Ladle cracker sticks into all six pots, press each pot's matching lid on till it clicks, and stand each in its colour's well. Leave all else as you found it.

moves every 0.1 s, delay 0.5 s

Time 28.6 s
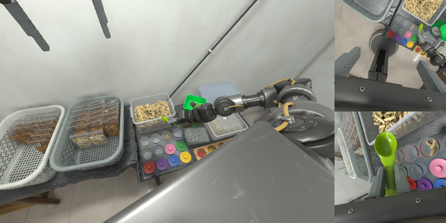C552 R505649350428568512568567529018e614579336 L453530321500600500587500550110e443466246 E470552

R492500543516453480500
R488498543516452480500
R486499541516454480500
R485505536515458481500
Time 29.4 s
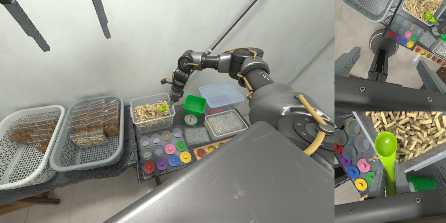C552 R504650385486598490481507598018e566564361 L453531321500600500587500550110e443466246 E470552

R489540495501500499500
R487534494
R486529493
R486525492499501503500
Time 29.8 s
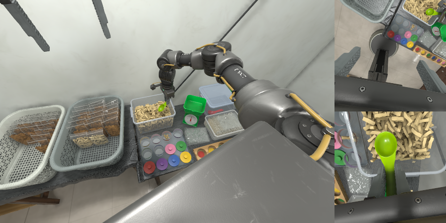C552 R501661391502600498457502590018e545566361 L453531321500600500587500550110e444466246 E470552

R486521492497500507500
R485515491494500512500
R484509491491500516500
R483502491490500518500
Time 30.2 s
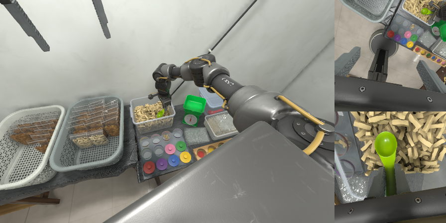C552 R496675389503600499457502590018e535575358 L453531321500600500587500550110e443466246 E470552

R484496491491500516500
R486487492493500513500
R490481494495501511500
R495475498495503511500
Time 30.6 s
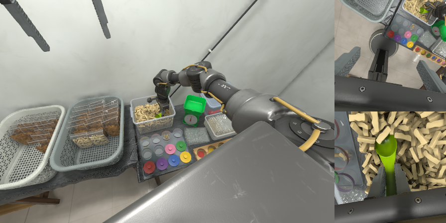C552 R490681387489599493457502590018e537580357 L453531321500600500587500550110e443466246 E470552

R501473501495507511500
R503473503495516513500
R502477504495524514500
R501479503493528511500
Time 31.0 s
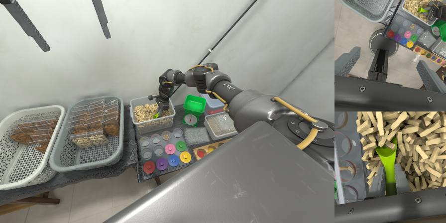C552 R485677384471594484457503590018e544580357 L453531321500600500587500550110e443466246 E470552

R499480502489530506500
R496482498482531498500
R493484495476530491500
R491484494472529487500
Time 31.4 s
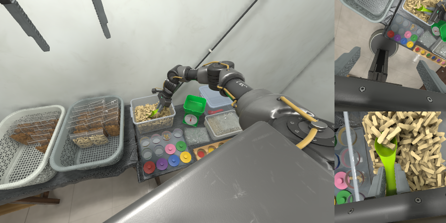C552 R485667385453587486476503597018e562580358 L453531321500600500587500550110e443466246 E470552

R491484496471528486500
R492487497475524488500
R494490498482518491500
R497494498490510494500
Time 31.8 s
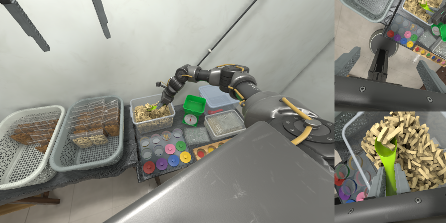C552 R484659385447584488518525595018e567581357 L453530321500600500587500550110e443466246 E470552

R499497499
hold
hold
hold
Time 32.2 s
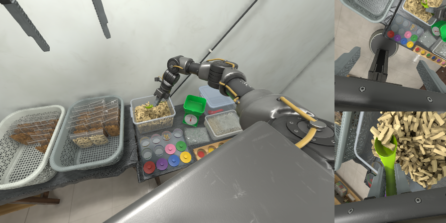C552 R482654383455586475553548570018e555578359 L453531321500600500587500550110e443466246 E470552

hold
hold
R498500491503500500500
R496499481505501501500
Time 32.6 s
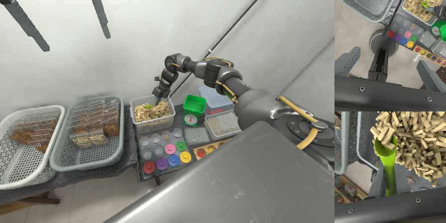C552 R481653383456586474556549567018e553577359 L453531321500600500587500550110e443466246 E470552

R493498466509501501500
R491497456512502502500
R490497449514502502500
R489497447514502503500
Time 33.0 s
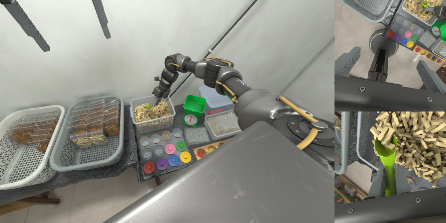C552 R481653381456587476556547568018e554577359 L453531321500600500587500550110e443466246 E470552

R488497447514501502500e505511495
R487500448514501502500e494512496
R489508453512501502500
R491518457509501501500
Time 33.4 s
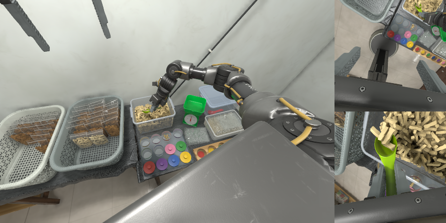C552 R477653366455589490558537573018e566584356 L453531321500600500587500550110e443466246 E470552

R494531463505500501500
R496541469
R498548472
R498547474499502501500
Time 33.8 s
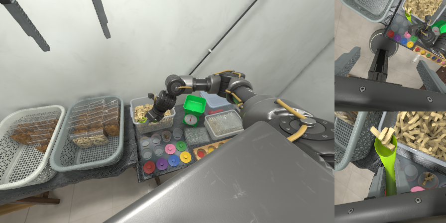C552 R473653346452587508558525577018e566589354 L453531321500600500587500550110e443466246 E470552

R496540476496508505500
R495531479492515510500
R494519484486524517500
R493510490481531522500
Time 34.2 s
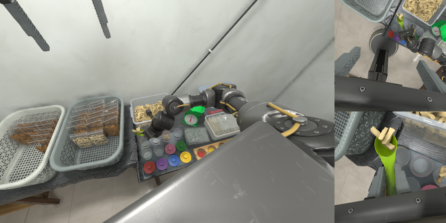C552 R470671331452587512558522578018e564603347 L453530321500600500587500550110e443466246 E470552

R492503497477534525500
R492499502475533526500e525521465
R492496505473531527500e521517469
R493495507471529527500
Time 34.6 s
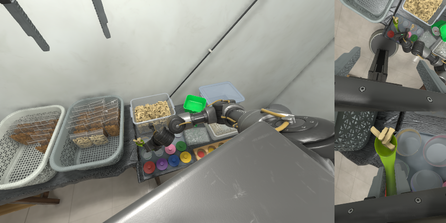C552 R469682323444582513569538562018e571616335 L453531321500600500587500550110e443466246 E470552

R497494508469526528500
R501493509467524528500
R505492510466521528500
R507491511465518528500
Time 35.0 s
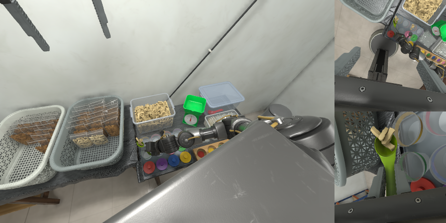C552 R465682322425564517566575509018e580625321 L453530321500600500587500550110e443466246 E470552

R509491513464515529500
R511492513463512529500
R512493514462509529500
R512494513464506527500
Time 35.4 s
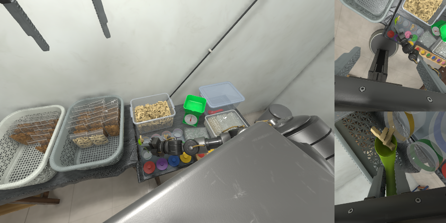C552 R465680325411541521528584454018e586630310 L453530321500600500587500550110e443466246 E470552

R511493510473503523500
R508492506483502518500
R504493503493501511500
R501495501498500506500
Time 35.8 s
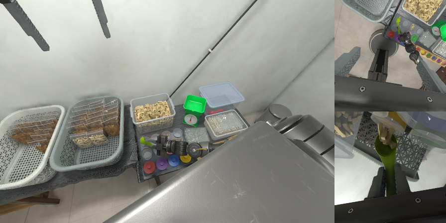C552 R470676331403511524484545412018e589633301 L453530321500600500587500550110e443466246 E470552

hold
hold
hold
hold
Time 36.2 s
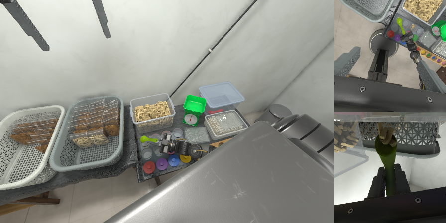C552 R473673334403495525474521406018e587636295 L453530321500600500587500550110e443466246 E470552

hold
R500497499501500501500
R501494499501500503500
R502490499502500505500
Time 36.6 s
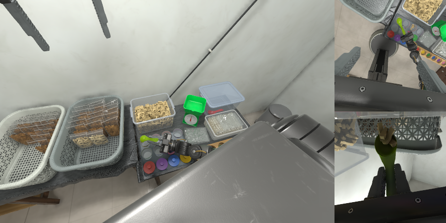C552 R473673334403493525474520406018e587636295 L453530321500600500587500550110e443466246 E470552

R503488499502500507500
R503487499502501508500
R503487499502501507500
R502489500502500506500
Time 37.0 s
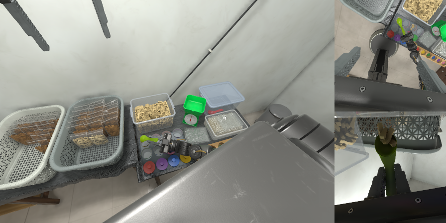C552 R473672333403492525474521406018e587636295 L453530321500600500587500550110e443466246 E470552

R501492500501500504500
hold
R500498499500500501500
hold
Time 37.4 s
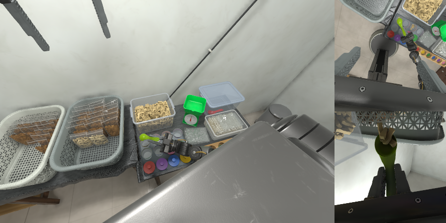C552 R474666333405481525471521407018e587636293 L453530321500600500587500550110e443466246 E470552

hold
hold
R500490505499500497500
R500479510498500493500e518486517
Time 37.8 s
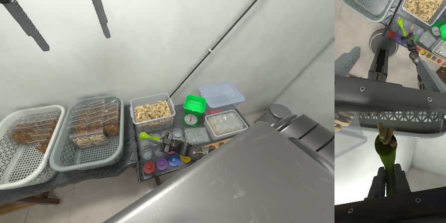C552 R474665333406478525471521407018e587637293 L453530321500600500587500550110e443466246 E470552

R501465517497499489500
R502458521497499488500
R504459528497499489500
R507469535498500491500
R510483544499500494500
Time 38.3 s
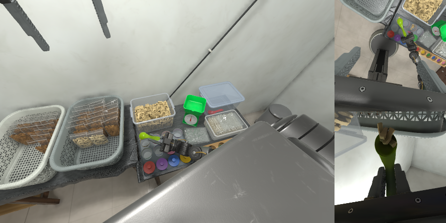C552 R474661335405482525471521406018e590634296 L453530321500600500587500550110e443466246 E470552

R513493552
R514499555
R515500555501500500500
R513500549504499497500
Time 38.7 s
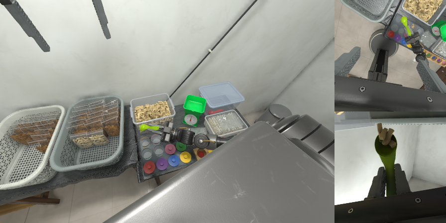C552 R476646346403498525475521405018e599624308 L453531321500600500587500550110e443466246 E470552

R510499540510497493500
R503500521522492485500
R497502502533488478500
R495504492540486473500
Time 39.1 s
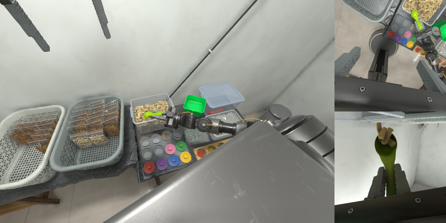C552 R482644367403500525476521405018e599619317 L453531321500600500587500550110e443466246 E470552

R495506489542485471500
R496507489543484471500
R497509491542484471500
R499511493541483473500
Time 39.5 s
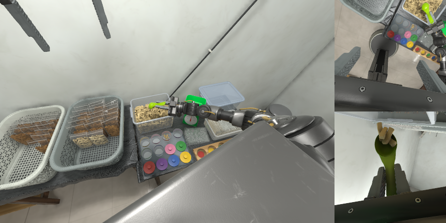C552 R484644378402510518487544411018e598610328 L453531321500600500587500550110e443466246 E470552

R499511496540480475500
R498510500535473480500e484483519
R497509505529466484500e478481522
R496508510525462487500e471479524
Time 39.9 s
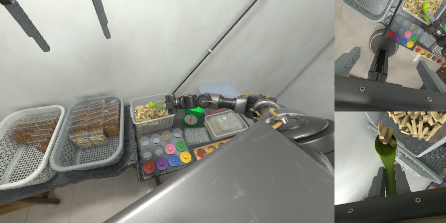C552 R482647374409539513529583452018e598598338 L453531321500600500587500550110e443466246 E470552

R495507513523460487500
R492504514523459487500
R490503515523460487500
R488501516524460487500
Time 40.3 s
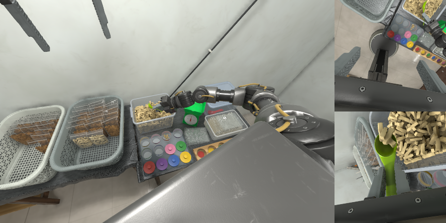C552 R481652374422561510562576521018e592592345 L453531321500600500587500550110e443466247 E470552

R487500517524459487500
R484498517524460487500
R482498517523460487500
R480501514521465488500
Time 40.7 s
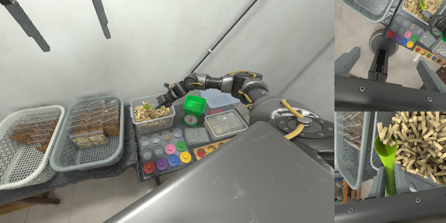C552 R479654378432573492549554568018e575582355 L453531321500600500587500550110e443466246 E470552

R480506510518471490500
R481517503511482494500
R484525498
R488526496501499500500
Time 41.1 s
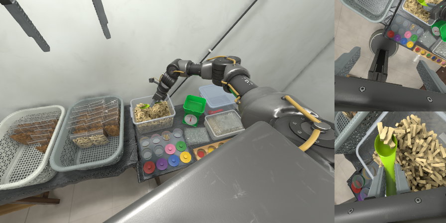C552 R473654385453587485507520598018e549570361 L453531321500600500587500550110e443466246 E470552

R491520498
R492512498
R492504497
R491500496
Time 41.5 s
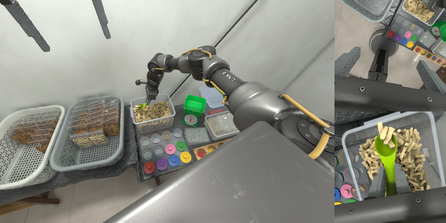C552 R466658389469594490474502596018e531568358 L453531321500600500587500550110e444466247 E470552

R490499496
R499497499
R508494502
R516492505
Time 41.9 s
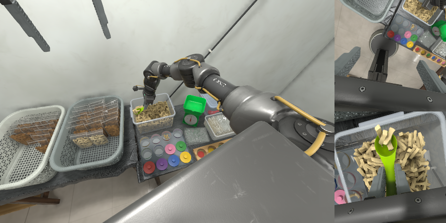C552 R462665388469595491474501596018e525572356 L453531321500600500587500550110e443466246 E470552

R519491505
R513494503
hold
hold
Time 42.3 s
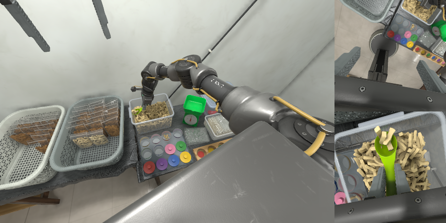C552 R462664387468594491473501596018e526572356 L453531321500600500587500550110e444466246 E470552

R499500500
hold
hold
R504499499500503503500
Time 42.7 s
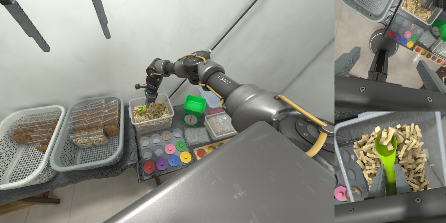C552 R466662389468594490474501596018e531570358 L453531321500600500587500550110e443466246 E470552

R507498498499506507500
R512497496498512512500
R515495495497517515500
R517493494492522511500
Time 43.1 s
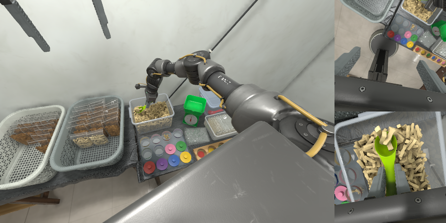C552 R467662389468594490474501596018e531570358 L453531321500600500587500550110e443466246 E470552

R516491493486525505500
R513490491479527497500
R511491491475527492500
R509490492473526490500
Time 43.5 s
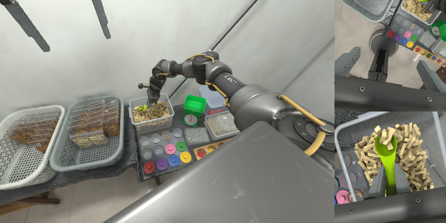C552 R470661388457590494485500599018e550573360 L453531321500600500587500550110e443466246 E470552

R508490494474524490500
R507491496480518492500
R505494497487512494500
R503497498494506497500
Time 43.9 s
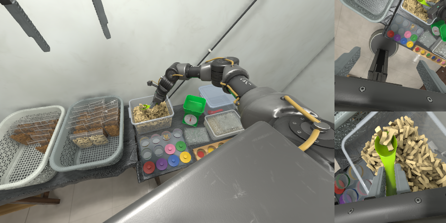C552 R476658385451587492521521596018e558575360 L453531321500600500587500550110e443466246 E470552

hold
hold
hold
hold
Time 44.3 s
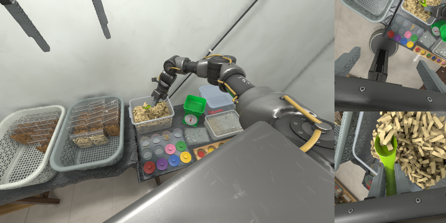C552 R479654382457587477553545572018e553573360 L453531321500600500587500550110e443466246 E470552

hold
R498499491502500500500
R496499481504501501500
R495498467508502501500
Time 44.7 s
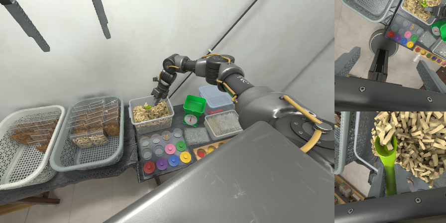C552 R480654382458587476554546570018e553573360 L453531321500600500587500550110e443466246 E470552

R493497456511502502500
R492495448513502503500
R491495446513503503500
R490496447513503503500
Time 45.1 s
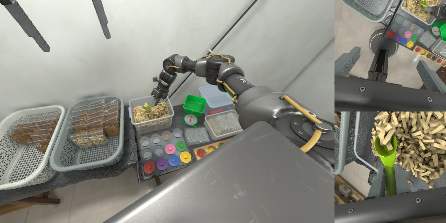C552 R479654380458588477554544571018e557574360 L453531321500600500587500550110e443466246 E470552

R490500448512502503500
R491508452510502502500e487516496
R493519458508502501500e483521494
R494532465e487529490
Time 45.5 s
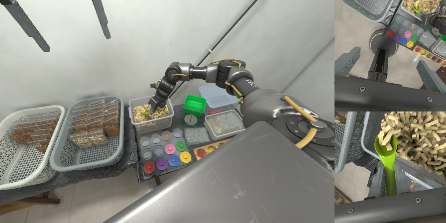C552 R475652360454589496556532576018e567579358 L453531321500600500587500550110e443466246 E470552

R496542469e494536484
R498548473e499538481
R498547474499501502500e504538478
R497540476495508506500e512537476
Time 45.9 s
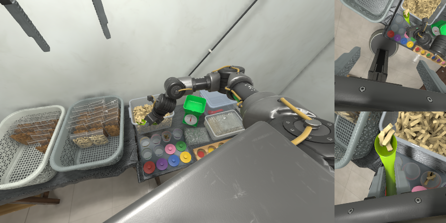C552 R472654342452587509558524578018e563586356 L453531321500600500587500550110e443466246 E470552

R495528480491516512500e522534473
R493517485485525518500
R492509491481532522500
R492502497477534524500
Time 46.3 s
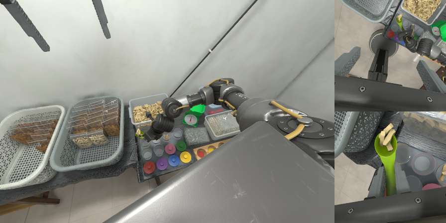C552 R471671330452587511558522578018e561600349 L453531321500600500587500550110e443467246 E470552

R492499501475533526500
R493496504473531527500
R495494507471529527500
R497493509468526527500
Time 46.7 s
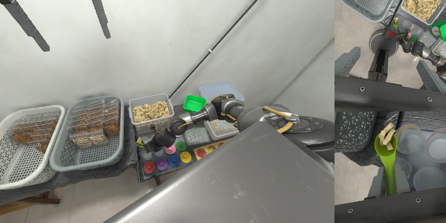C552 R468682322440579512570544556018e571614337 L453531321500600500587500550110e443466246 E470552

R501493510467523528500e515512476
R505492510466520528500e514509478
R507491511465518528500e513509478
R509492512463515528500e510508479
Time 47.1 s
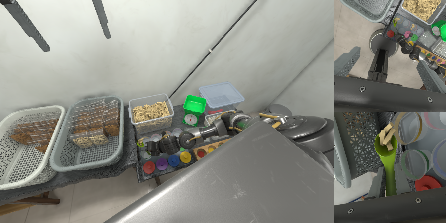C552 R465682322423561517562579501018e581623323 L453531321500600500587500550110e443466246 E470552

R511493513462512528500
R512493514463508528500
R512494513465506527500
R510493510473504523500
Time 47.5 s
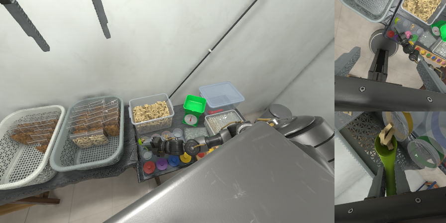C552 R466679326409537521521582447018e587627314 L453531321500600500587500550110e443466246 E470552

R508492506484502517500
R504492503493501511500
R501494500498500506500
R499497500500500503500
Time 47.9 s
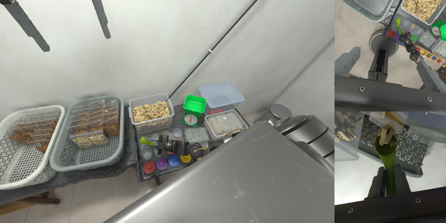C552 R470676331403511523484544412018e589631306 L453531321500600500587500550110e443466246 E470552

hold
R500500500
hold
hold
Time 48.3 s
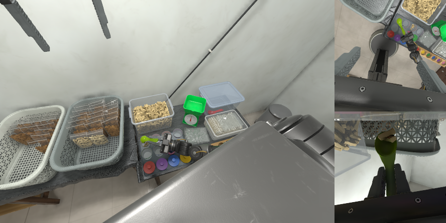C552 R473673333403494524475520405018e588633301 L453531321500600500587500550110e443466246 E470552

hold
R500497499501500501500
R501495499501500502500
R502491500501500505500
R503489500502500507500
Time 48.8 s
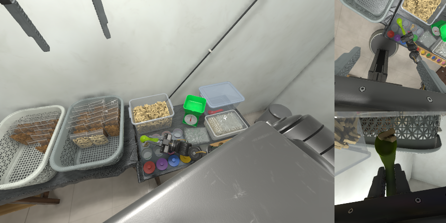C552 R473673333403493524475520405018e587634301 L453531321500600500587500550110e443466246 E470552

R502487499502500508500
R502488499502500507500
R502490500502501506500
R501493500502501504500
hold
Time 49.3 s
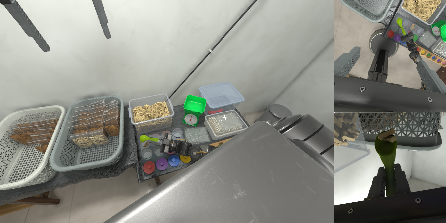C552 R474670333404488524474520406018e587634300 L453531321500600500587500550110e443466246 E470552

R500498500
hold
hold
hold
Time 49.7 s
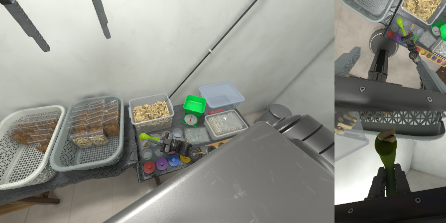C552 R475666333405479524471520406018e586635298 L453531321500600500587500550110e443466246 E470552

R500490504499500497500
R500479510498500494500
R501465516497499490500
R501457521497499488500e528469535
